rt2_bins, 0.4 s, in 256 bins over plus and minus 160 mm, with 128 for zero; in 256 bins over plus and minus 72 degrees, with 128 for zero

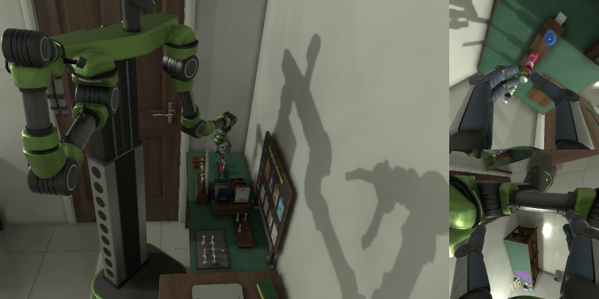R 189 -403 1703, -23 36 -90, 56 -71 -42, 126, tips 0 -75 146, 12 74 147, -12 74 147. L 90 653 886, 9 23 -97, -38 -89 -25, 19, tips 0 19 145, 12 -17 147, -12 -17 147. Base. Camera 1021 -940 2165, -42 71 -56, 83 55 9

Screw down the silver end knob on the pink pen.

0 128 128 128 128 128 128 0 128 128 128 128 128 128 128 128 128 131 129 128 128 128 213 216 128 128 128 128 128 128 128 128 128 128 128 128
